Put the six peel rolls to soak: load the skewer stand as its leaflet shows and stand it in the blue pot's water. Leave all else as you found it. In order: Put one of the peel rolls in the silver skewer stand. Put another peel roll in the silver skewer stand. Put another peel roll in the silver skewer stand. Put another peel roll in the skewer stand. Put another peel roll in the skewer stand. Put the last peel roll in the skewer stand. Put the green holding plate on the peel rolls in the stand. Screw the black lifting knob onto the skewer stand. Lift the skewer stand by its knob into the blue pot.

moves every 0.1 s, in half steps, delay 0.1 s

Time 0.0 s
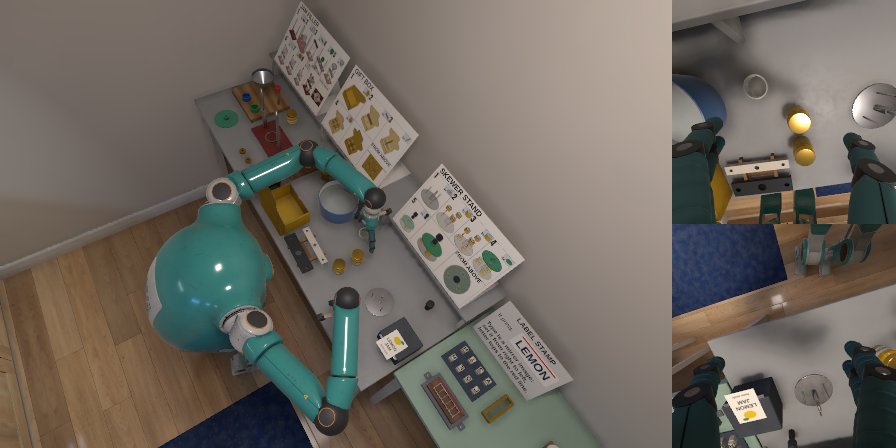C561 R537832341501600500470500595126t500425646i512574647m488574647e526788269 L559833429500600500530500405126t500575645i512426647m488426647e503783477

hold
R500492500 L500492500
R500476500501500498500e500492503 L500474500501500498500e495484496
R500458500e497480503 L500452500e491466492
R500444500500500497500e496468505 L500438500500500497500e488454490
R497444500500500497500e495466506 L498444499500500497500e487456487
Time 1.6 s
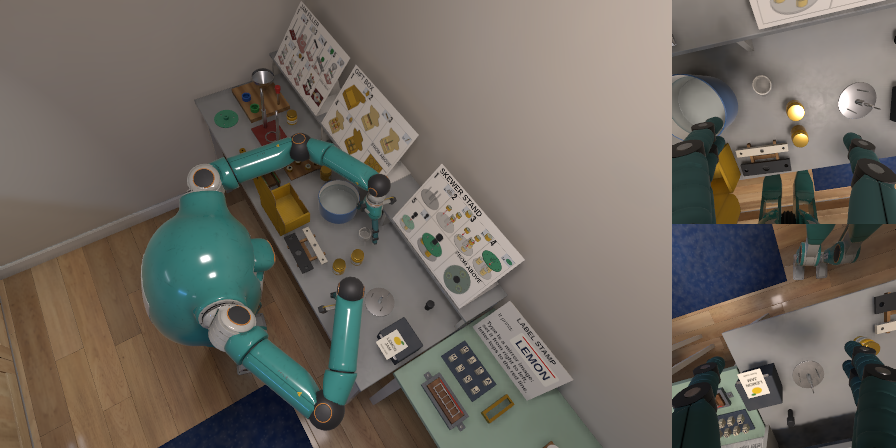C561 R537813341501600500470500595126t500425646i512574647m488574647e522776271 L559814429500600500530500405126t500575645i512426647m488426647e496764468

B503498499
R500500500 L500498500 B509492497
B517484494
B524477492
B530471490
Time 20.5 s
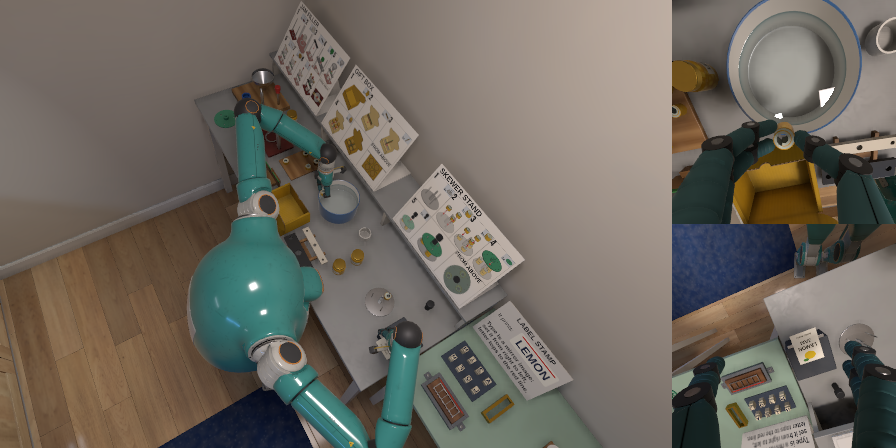C561 R573813312501600500478500597126t500425646i512574647m488574647e553776244 L522841472500600500526500403018t500519646i512485647m488483647e459755492

L560500381498510499500e605550512
L558500381497510500500
L559498380500510500500
L559502380500510500500
L560500381498510499500
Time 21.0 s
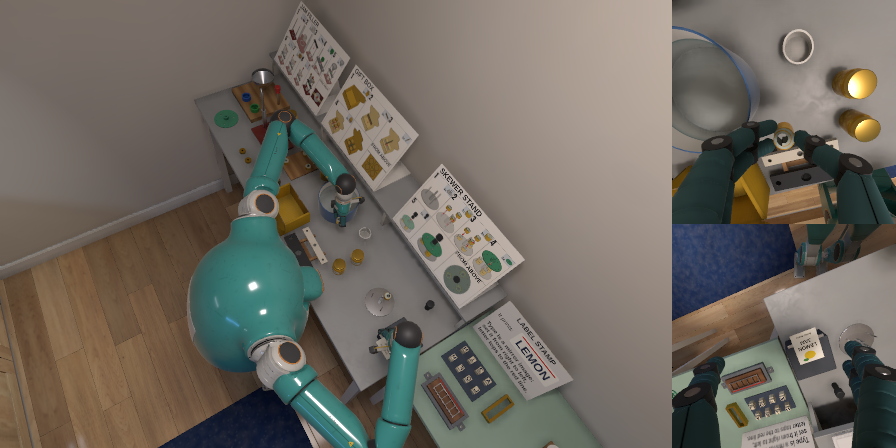C561 R573813312501600500478500597126t500425646i512574647m488574647e553775244 L539841440500600500516500401018t500519646i512485647m488483646e491769491

L559500383500510500500e631538443
L560500381500510500500e627530429
L560500381500510500500e618526419
L560500381498510499500e605520408
L558504381498510499500
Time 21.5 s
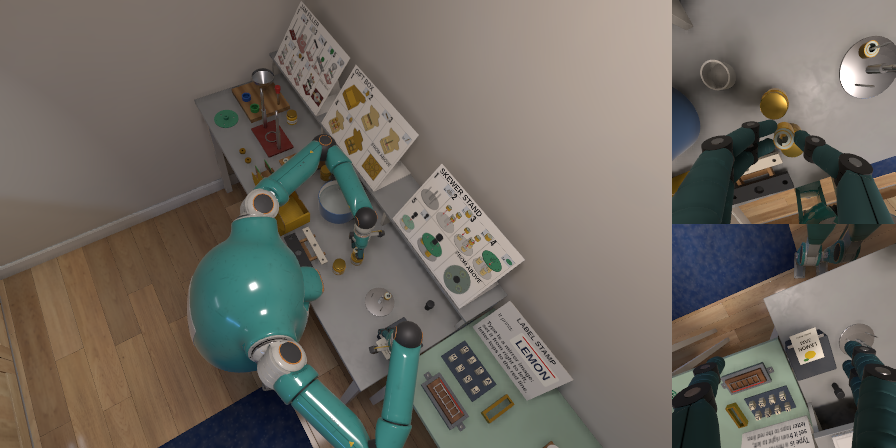C561 R573813312501600500478500597126t500425646i512574647m488574647e553776244 L555841408500600500507500400018t500519646i512485647m488483646e524778471

L558510384498510499500
L551526399498508499500
L540540421
L523546454498502499500
L510544479
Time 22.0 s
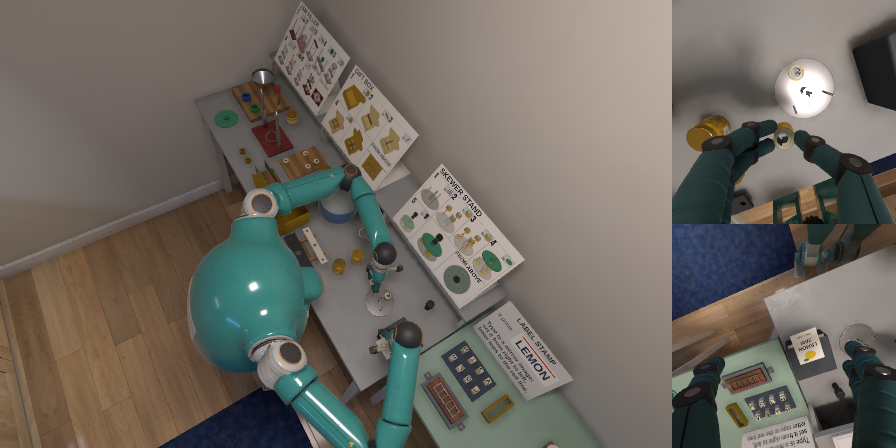C561 R573813312501600500478500597126t500425646i512574647m488574647e553776244 L569848382500600500501500400018t500519646i512485647m488483646e539784449

L504528495
hold
hold
hold
hold
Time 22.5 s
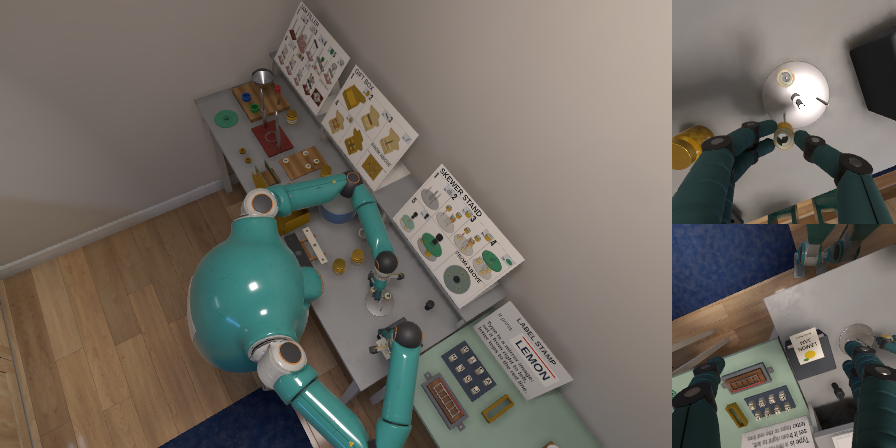C561 R573813312501600500478500597126t500425646i512574647m488574647e553776244 L569852380500600499500499400018t500519646i512485647m488483646e539786449

L498510499
L498522496
L500528497
L500532500
L500540500
L498546499
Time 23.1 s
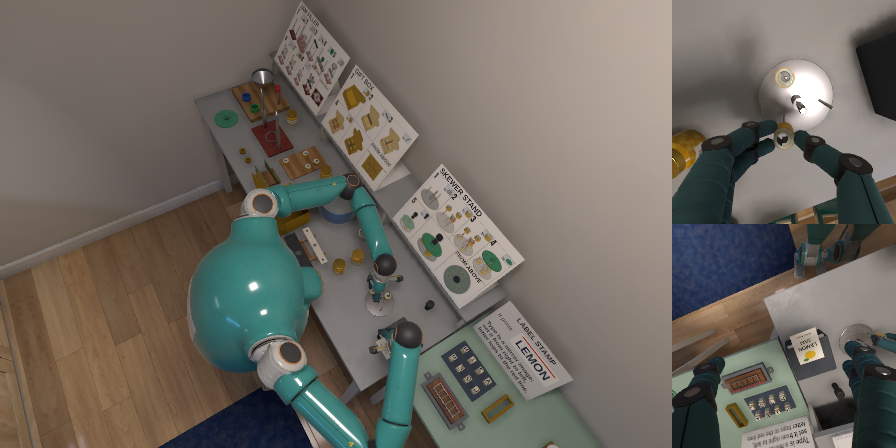C561 R573813312501600500478500597126t500425646i512574647m488574647e553776244 L569859380500600499500499400018t500519646i512485647m488483646e539791448

L500548500501500498500
L502546501
L502530501
hold
hold
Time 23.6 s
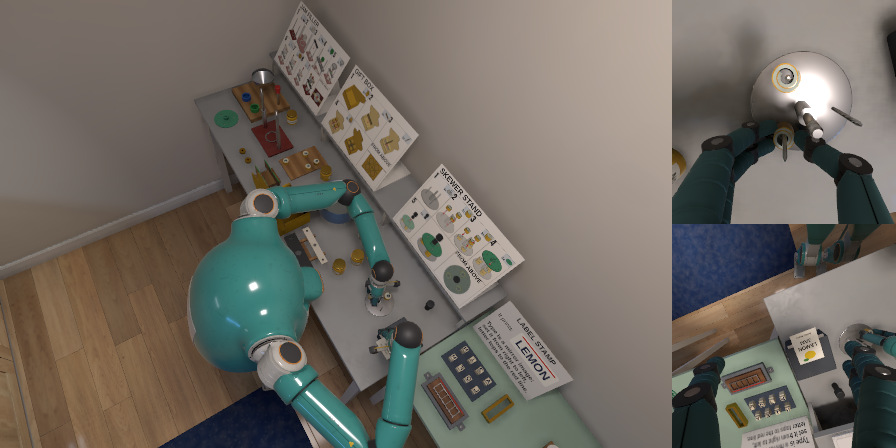C561 R573813312501600500478500597126t500425646i512574647m488574647e553776244 L570869380501600500500500400018t500519645i512485647m488483646e538796446

hold
Lt500498499m500502499
L500502500t500499500i500501500m500501500
Lt500501500i500499500m500499500
L500498500t500502500i500497500m500497500
L500476500t500504500i500496500m500496500
L500450500t500505500i500495500m500495500
L500428500t500511500i500487500m500489500
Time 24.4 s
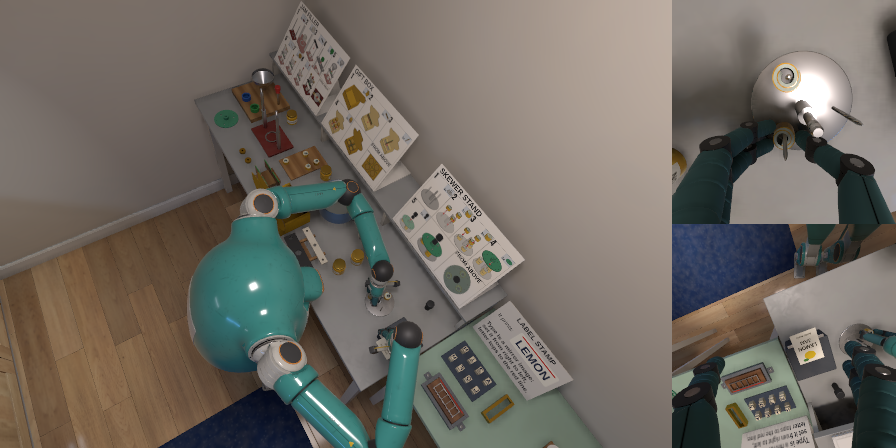C561 R573813312501600500478500597126t500425646i512574647m488574647e553776244 L569868380501600500500500400022t500521646i512482647m488481646e539795447

L499418504t500512500i500486500m500488500
L492412522t500509500
L480418546500500503500
L466442578500498503500
L452470604502496501500m500499500
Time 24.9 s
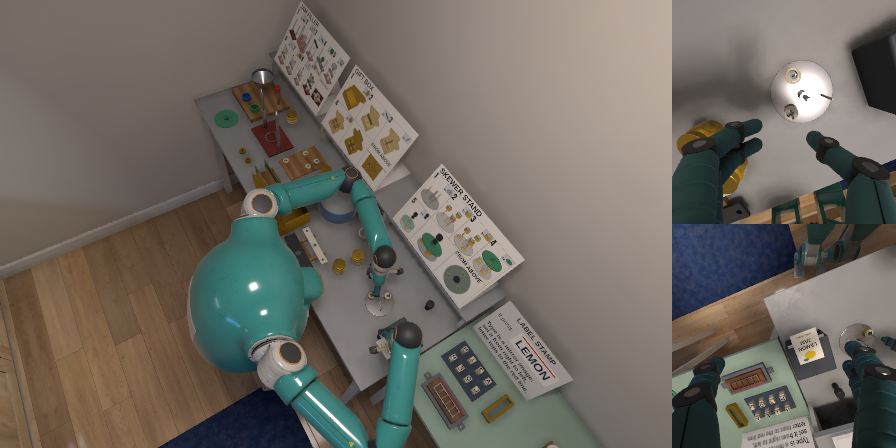C561 R573813312501600500478500597126t500425646i512574647m488574647e553776244 L567845387501600500501500400049t500534646i512468647m488468647e535781458

L446488617500494500500
L447496620499494502500
L448498618500494503500e400474588
L446498617502494501500e393468578
L446498617500494500500e385464568
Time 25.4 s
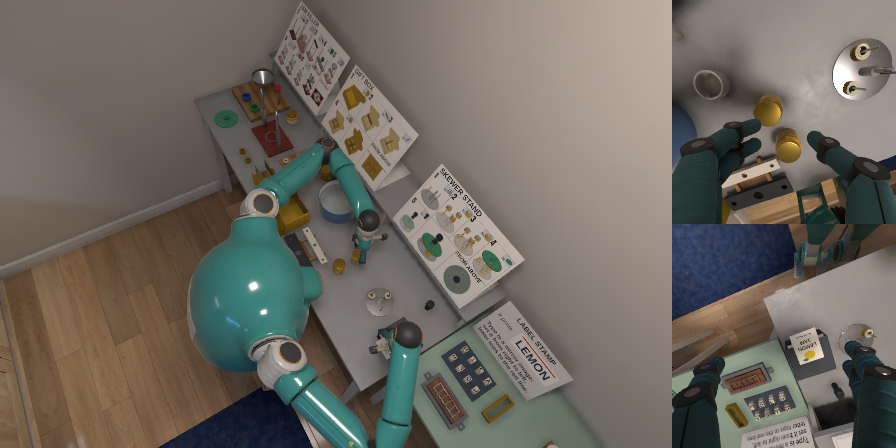C561 R573813312501600500478500597126t500425646i512574647m488574647e553775244 L552842418500600500506500400050t500534646i512467647m488467646e509774483

L446500617500494500500
L448498618502494501500
L448498618
L448500618500496500500
L448498618500494500500
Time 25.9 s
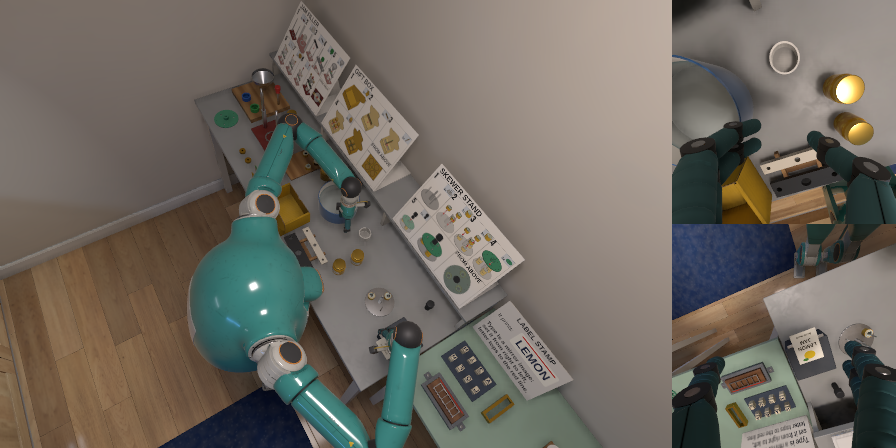C561 R573813312501600500478500597126t500425646i512574647m488574647e553776244 L538841450500600500510500401050t500534646i512467647m488467646e476764494

L448498618500494500500
L448498618500494500500
L448498618502494501500
L448500618502494501500
L448502618500494500500
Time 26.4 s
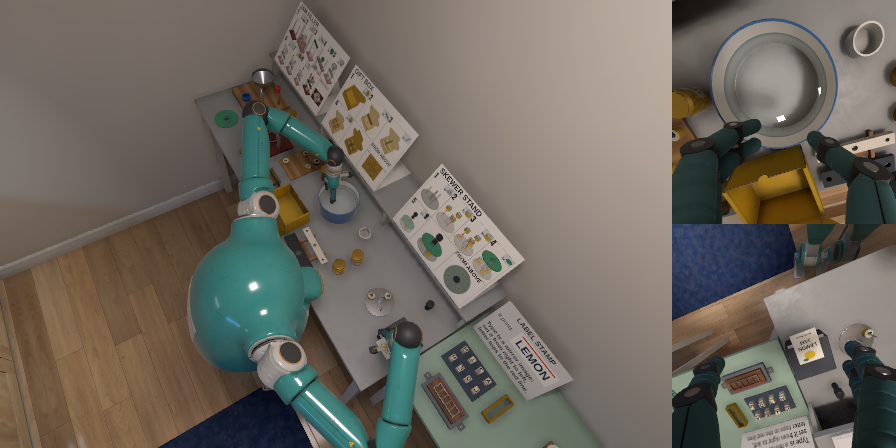C561 R573813312501600500478500597126t500425646i512574647m488574647e553776244 L523841482500600500516500401050t500534646i512467647m488467646e454751490

L447502620500494500500
L445508618
L446516617502496501500
L449526614503494500500
L453538606
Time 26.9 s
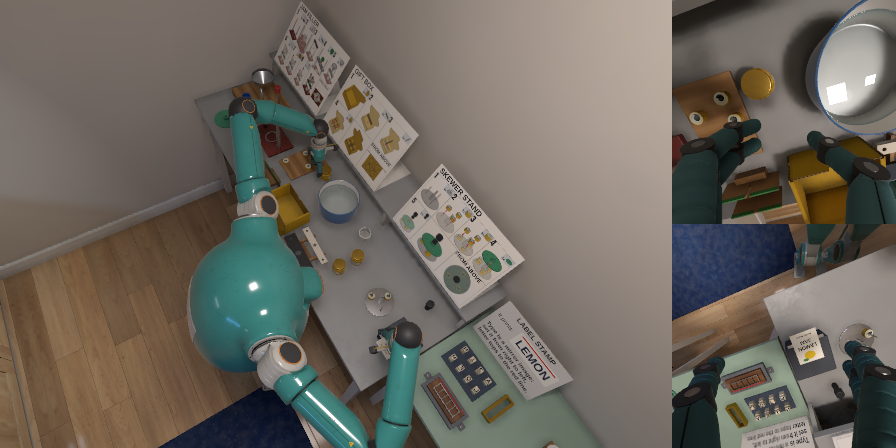C561 R573813312501600500478500597126t500425646i512574647m488574647e553776244 L509843513500600500521500402050t500534646i512467647m488467646e449748488

L463554581500496500500
L476566553
L488558527
L495544509
L500522500
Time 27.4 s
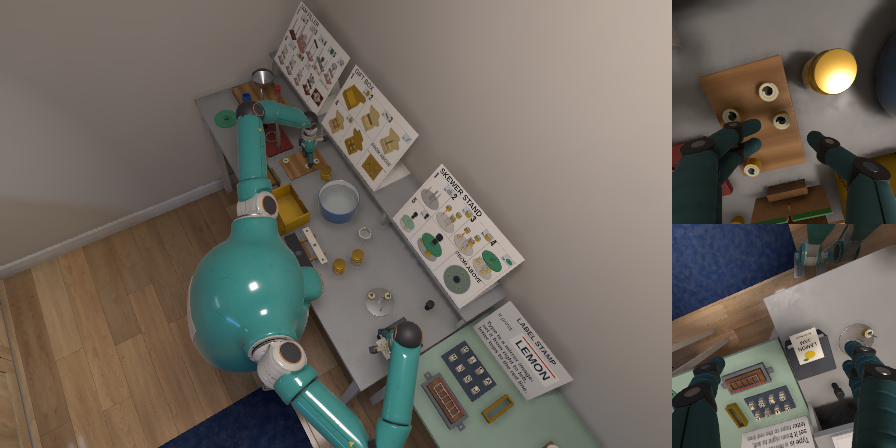C561 R573813313501600500478500597126t500425646i512574647m488574647e553776244 L501857529500600499523499403050t500534646i512467647m488467646e454756492

hold
L500500500
hold
hold
hold
L501512498t500495500i500505500m500505500
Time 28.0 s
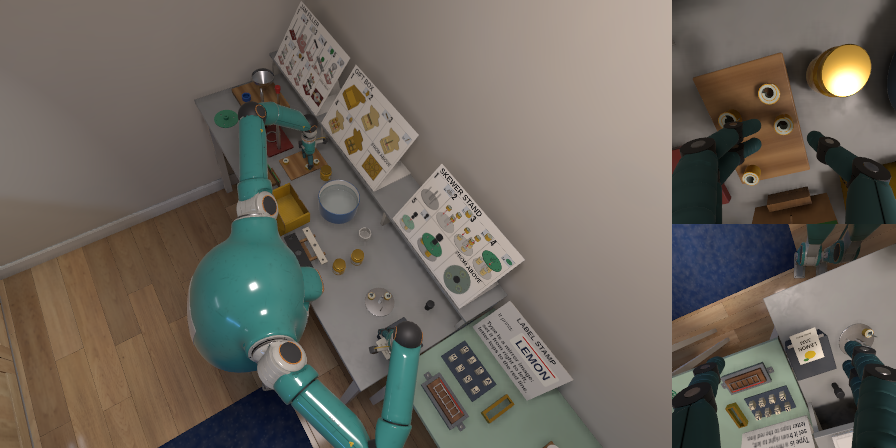C561 R573813312501600500478500597126t500425646i512574647m488574647e553776244 L501859529500600500523500403050t500534646i512467647m488467646e455756492

L503526500
L502534501t500495500i500505500m500505500
L500532500t500494500i500505500m500505500
L500524500t500494500i500505500m500505500
L500516500t500494500i500505500m500505500
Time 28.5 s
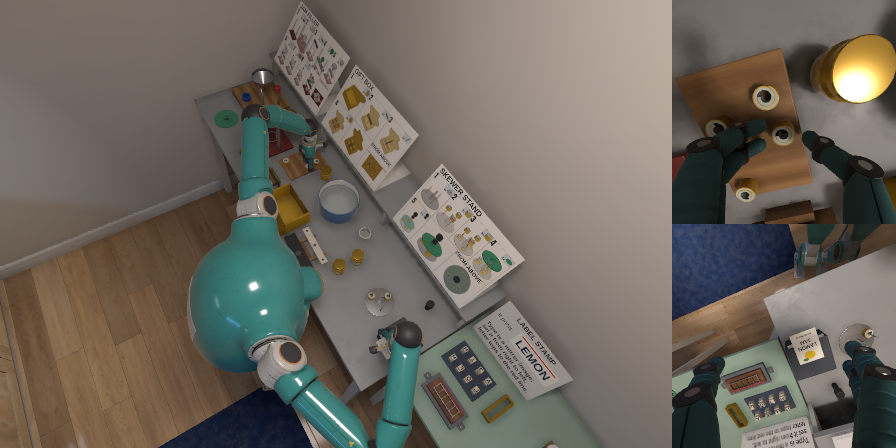C561 R573813312501600500478500597126t500425646i512574647m488574647e553776244 L501867529500600499523499403035t500526646i512474647m488474646e457760493

Lt500494500i500505500m500505500
Lt500494500i500505500m500505500
Lt500494500i500505500m500505500
Lt500494500i500505500m500505500
Lt500497500i500505500m500505500
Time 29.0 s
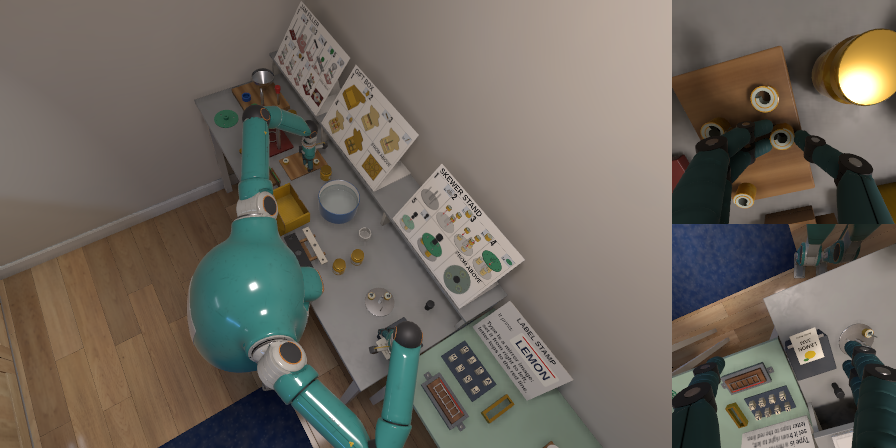C561 R573813312501600500478500597126t500425646i512574647m488574647e553776244 L501868529500600500523500403021t500518646i512481647m488481647e458761493

L500496500t500497499i500502499m500501499
L500476500t500496498i500502499m500502499
L501450498
L505426491t500495498i500504499m500504499
L509414476t500496499
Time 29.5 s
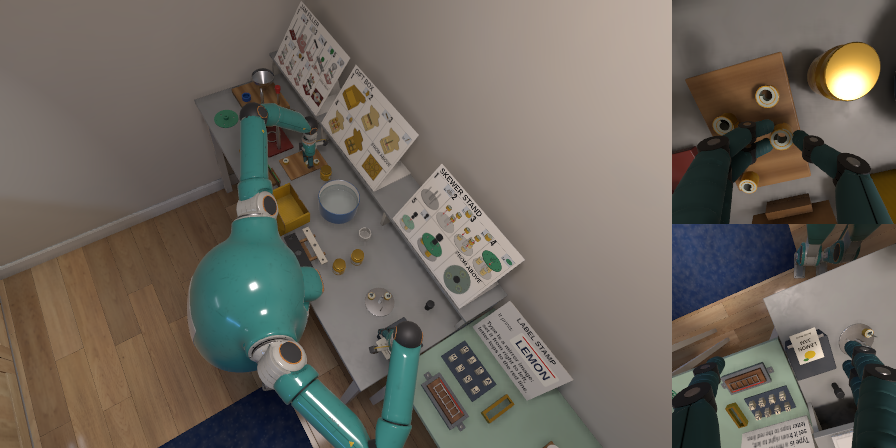C561 R573813312501600500478500597126t500425646i512574647m488574647e553776244 L502858529500600500523500403019t500517645i512481647m488481647e454755492

L524418450500492500500
L538432420500484500500e470474486
L549452398499482502500
L554468386499480502500
L552484382499478502500
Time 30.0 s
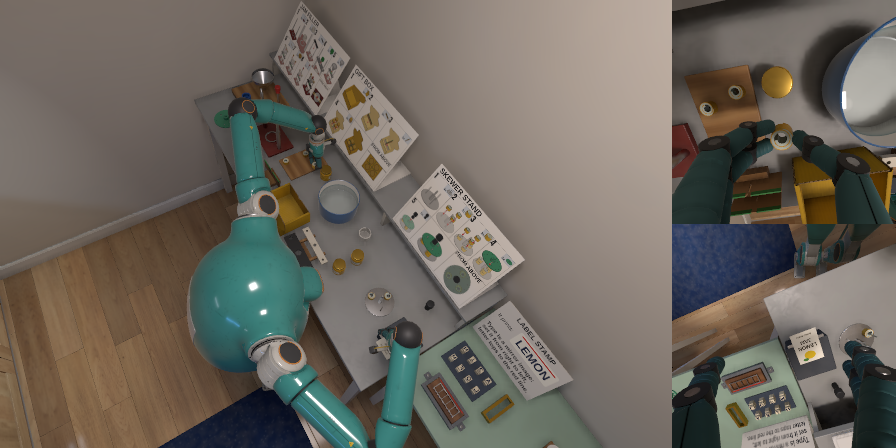C561 R573813312501600500478500597126t500425646i512574647m488574647e553775244 L512842507500600500535500407018t500517646i512482647m488482646e449749488

L555490382500478500500
L556496380498478499500
L556498380497478500500
L556500380499478502500
L556502380500476500500
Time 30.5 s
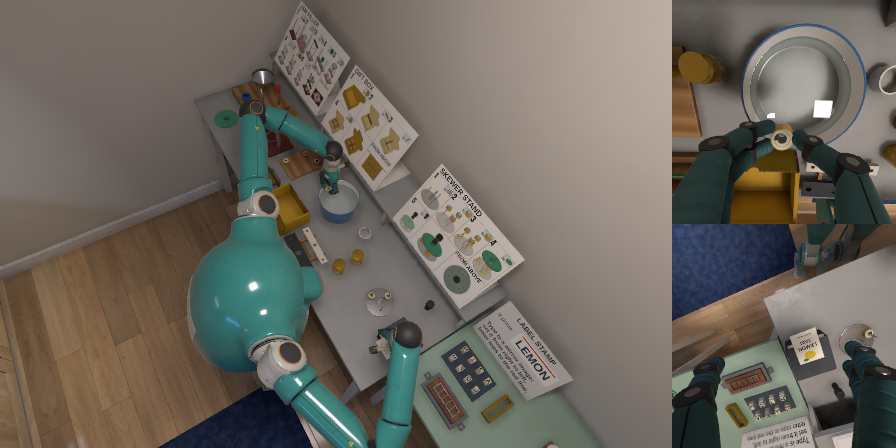C561 R573813312501600500478500597126t500425646i512574647m488574647e553775244 L527840475500600500553501415018t500517646i512482647m488482646e460755492

L556502380498476499500
L556502380497478500500e601546504
L556502380499478502500e616544493
L555500379500478500500
L555502379500478500500
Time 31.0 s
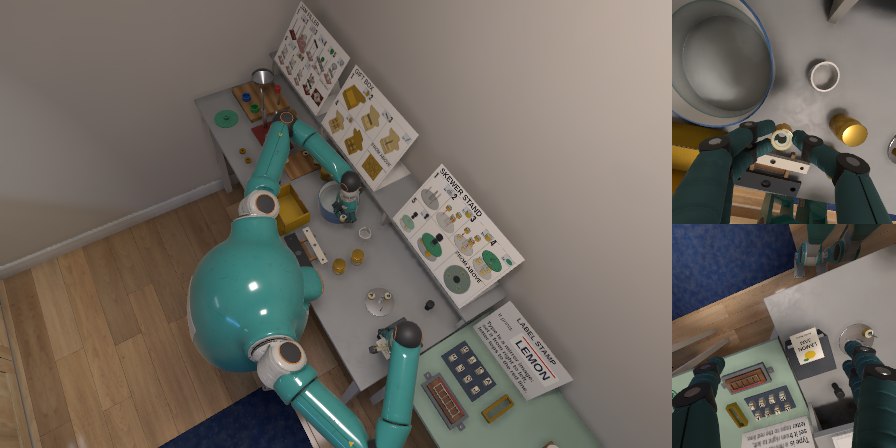C561 R573813312501600500478500597126t500425646i512574647m488574647e553776244 L543841442500600500569500428017t500516646i512483647m488482646e489768492

L555502382498476499500
L555502382498476499500
L555502382500478500500e617526426
L556502380500478500500
L556502380500478500500
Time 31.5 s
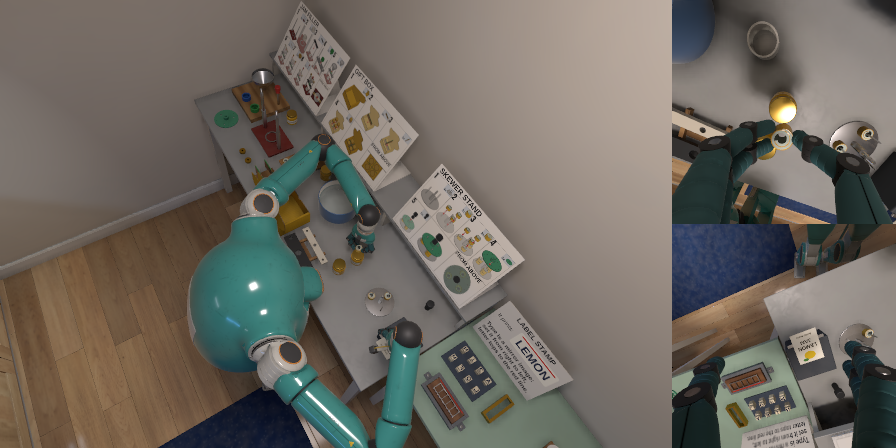C561 R573813312501600500478500597126t500425646i512574647m488574647e553776244 L556841414500600500582500442017t500516646i512483647m488482646e515776479

L555502382500478500500
L556502380498478499500
L553506380498478499500
L552512385500480500500
L547526401500484497500
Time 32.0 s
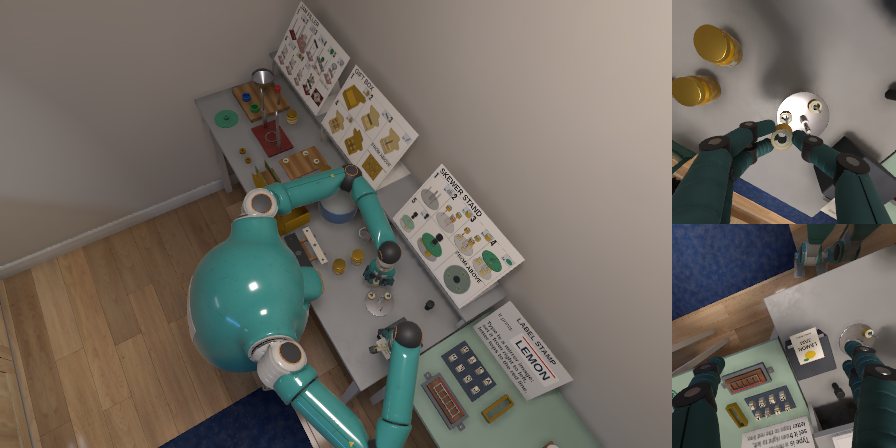C561 R573813312501600500478500597126t500425646i512574647m488574647e553776244 L571843381499600500592501460017t500516646i512483647m488482646e538781452

L537540421500488497500
L521548453
L510544479498498499500
L503526497
L502510501
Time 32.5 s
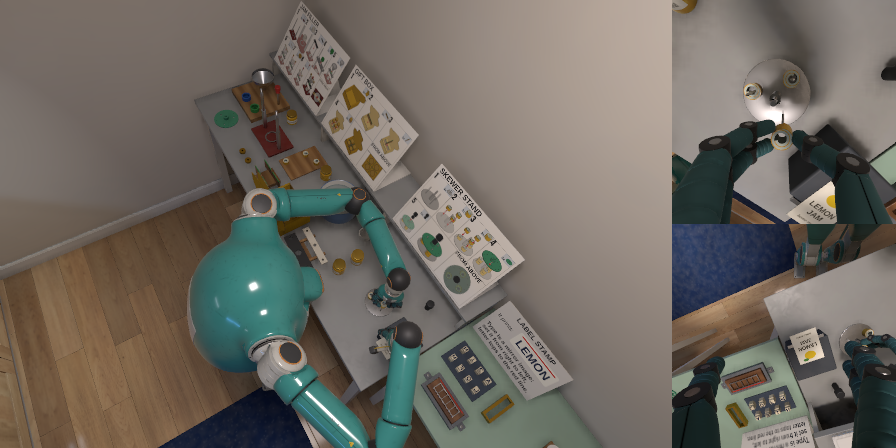C561 R573813312501600500478500597126t500425646i512574647m488574647e553776244 L578853367500600500595500468017t500516646i512483647m488482646e545787433

hold
hold
hold
L498506499
L498512499
L498522499
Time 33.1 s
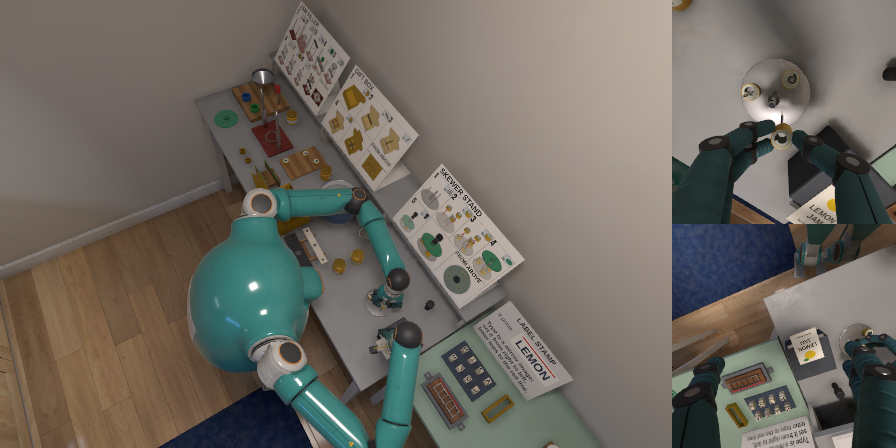C561 R573813312501600500478500597126t500425646i512574647m488574647e553776244 L578854366500600500595500467017t500516646i512483647m488482646e545789433

L498530499
L498540499
L500546500
L500550503
L502546501
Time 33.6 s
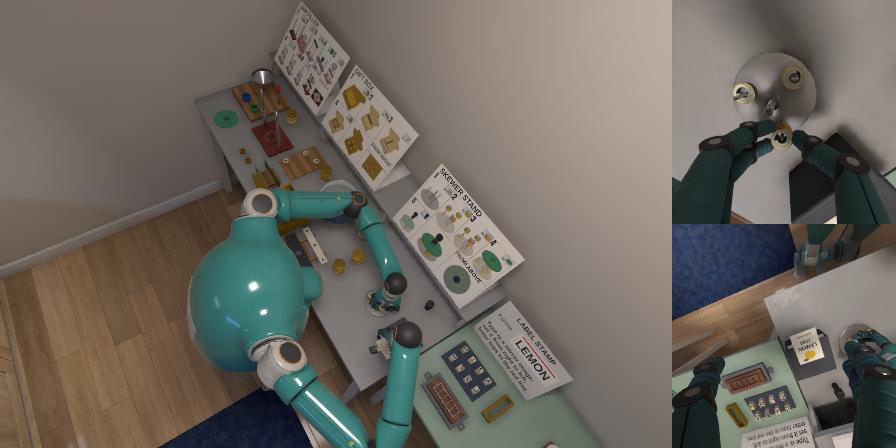C561 R573813312501600500478500597126t500425646i512574647m488574647e553776244 L578864366500600500595500467017t500516646i512483647m488482646e544794432

L502528501
hold
hold
hold
L500502500t500498499i500502499m500502499
Lt500499500i500501500m500501500
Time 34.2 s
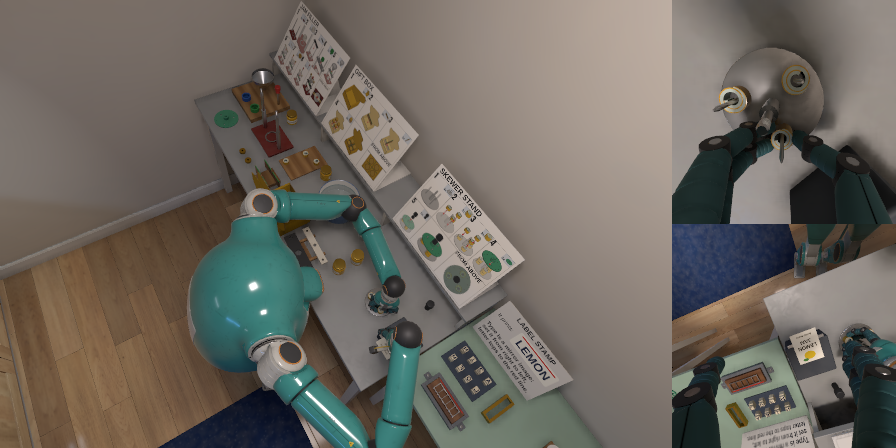C561 R573813312501600500478500597126t500425646i512574647m488574647e553775244 L578869367500600500595500467017t500516646i512483647m488482646e543796431

Lt500501500i500499500m500499500
L501496498t500502500i500497500m500497500
L500474500t500503500i500496500m500496500
L500448500t500504500i500495500m500495500
L500426500t500513500i500489500m500489500
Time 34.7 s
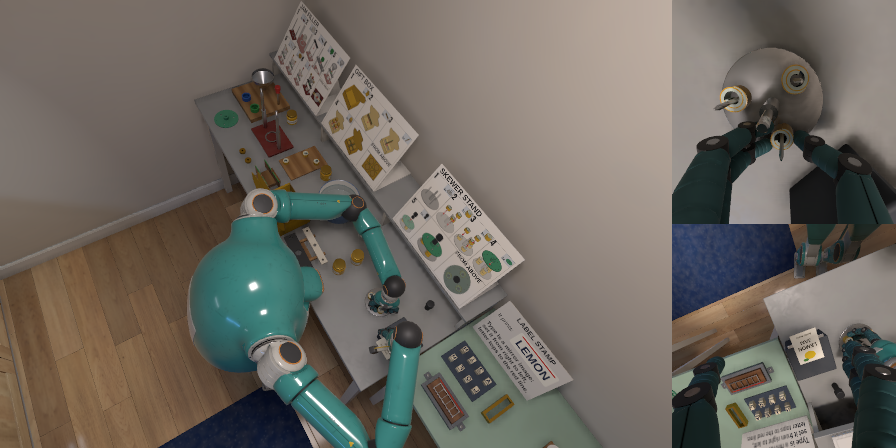C561 R573813312501600500478500597126t500425646i512574647m488574647e553776244 L578865367500600500595499467023t500519646i512480647m488479646e544793432

L497414503t500514500i500488500m500489500
L490412528502498501500
L478420557502496501500
L465446591500496500500
L457472613499494502500
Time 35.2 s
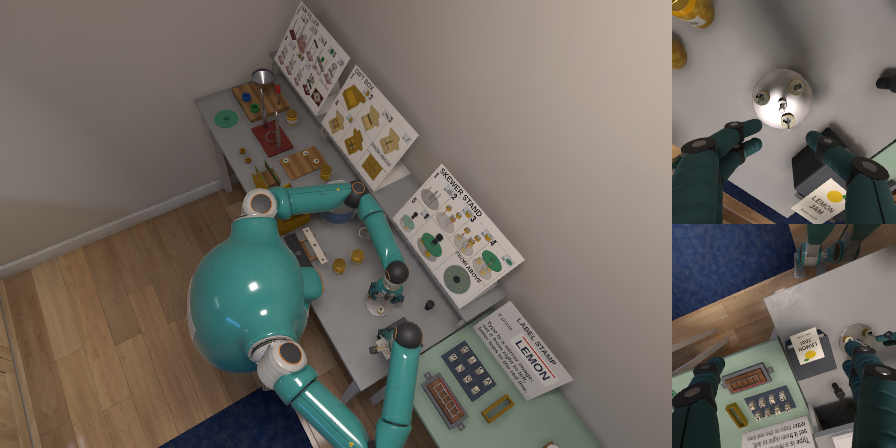C561 R573813312501600500478500597126t500425646i512574647m488574647e553776244 L576845372501600500595500469049t500533646i512468647m488468647e543784440

L453490625500494503500
L452494626502494501500
L450498625502494501500e417480605
L451498624499492502500e409476596
L453498625499492502500
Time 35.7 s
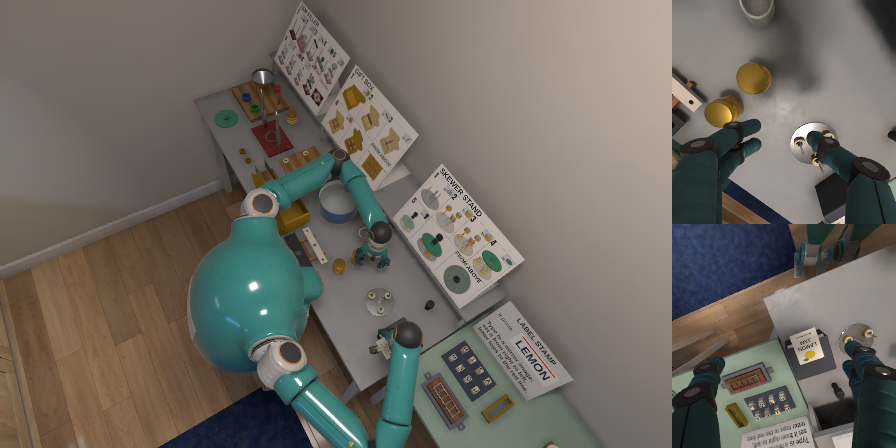C561 R573813312501600500478500597126t500425646i512574647m488574647e553775244 L563841405501600500597499474050t500534646i512467647m488467647e526779469

L453498625502494501500
L453496625502494501500
L451498624502494501500
L451498624500494500500
L453498625500494500500
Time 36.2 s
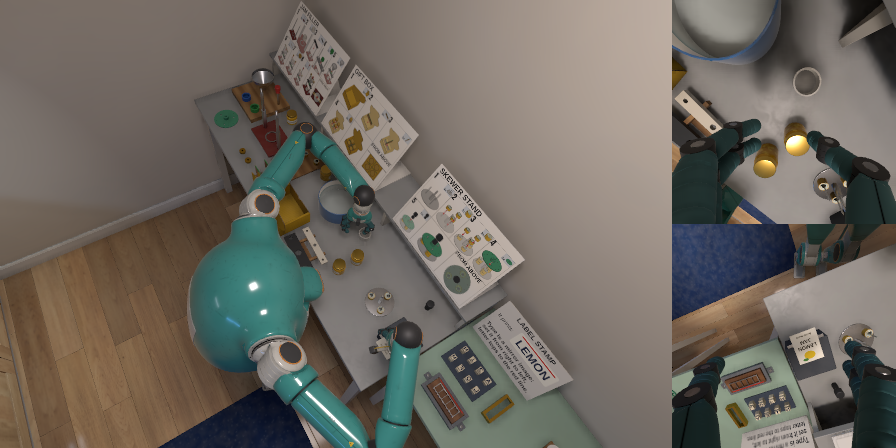C561 R573813312501600500478500597126t500425646i512574647m488574647e553776244 L548841442500600500598500481050t500534646i512467647m488467647e490770492

L453498625500492500500
L453498625500492500500
L453498625502494501500
L452498626502494501500
L453498625500494500500
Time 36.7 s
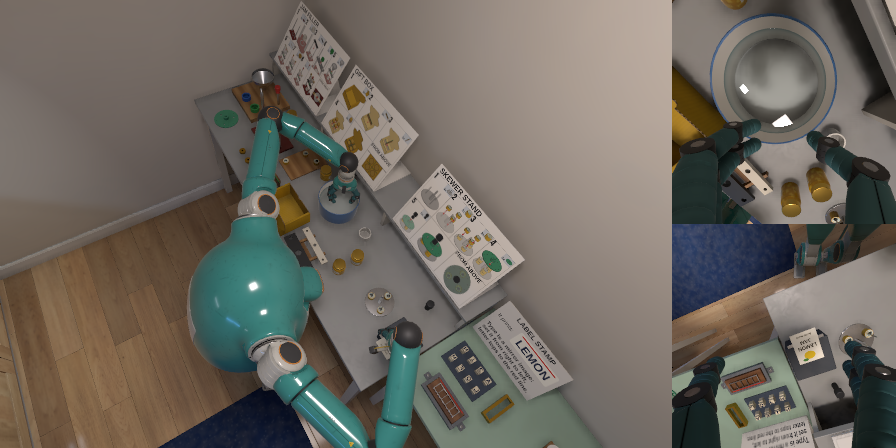C561 R573813312501600500478500597126t500425646i512574647m488574647e553776244 L537840472500600500599500486050t500534646i512467647m488467647e468761494

L453496625500494500500
L452498626500494500500
L452498626500494500500
L452500626503494500500
L451506624503494500500
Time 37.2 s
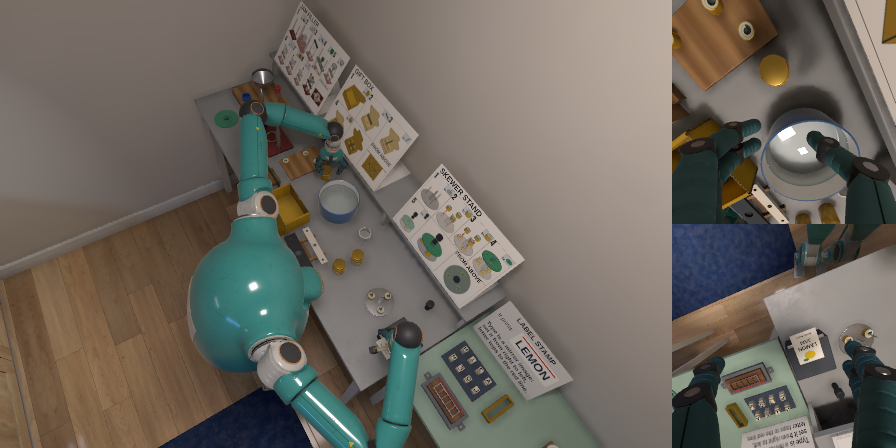C561 R573813312501600500478500597126t500425646i512574647m488574647e553776244 L522839509500600499600500493050t500534646i512467647m488467647e455753491

L456528617
L461552606
L470572576
L481578547
L492568519e526530509
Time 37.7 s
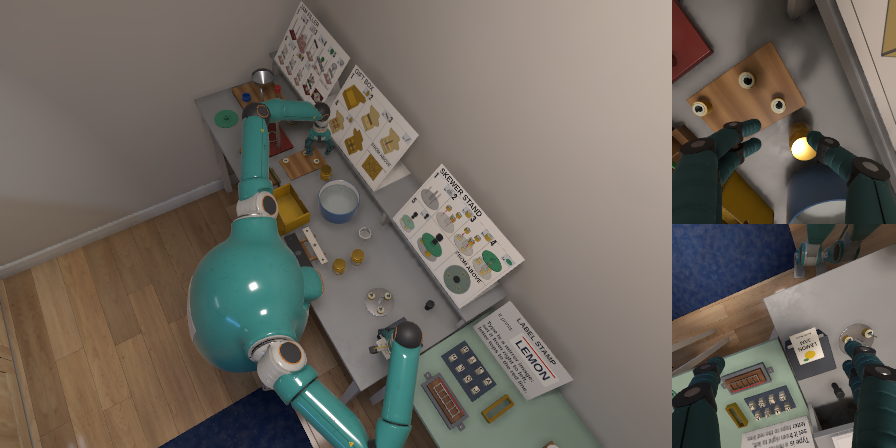C561 R573813312501600500478500597126t500425646i512574647m488574647e553776244 L511851536500600499600500495050t500534646i512467647m488467647e460761494

L498548506
L502522501
hold
hold
hold
